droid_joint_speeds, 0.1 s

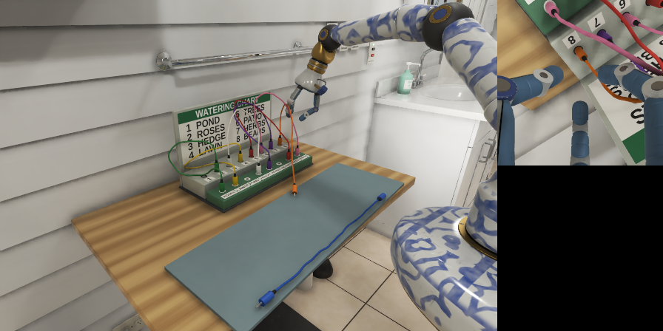R joints 33 55 44 58 -18 64 -43, 704 -59 169, 25 29 -92, 69 61 38, 39, tips 0 -27 146, 24 14 146, -24 14 146. Torso joints 517. Base. Camera -53 631 446, 76 -50 -42, -56 -83 -1

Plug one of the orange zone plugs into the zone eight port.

[0.49, -0.43, 0.18, 0.69, 0.18, -0.30, -0.12, 0.77, 0.000, -0.044, 0.018, 0.059, 0.036, 0.019, -0.074, 0.046, 0.029, 0.000, 0.000, 0.000, 0.00]
